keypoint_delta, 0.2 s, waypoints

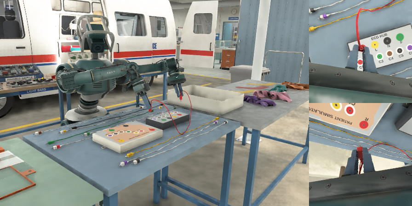R -19 358 1311, 44 88 -18, 16 13 98, 12. L 165 359 1602, 28 88 -39, -93 15 -33, 12. Base. Camera 523, 1 25 97, 100 -2 0

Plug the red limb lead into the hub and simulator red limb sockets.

R498540501510498510514492499 L500538505504492489492498490 B500500500
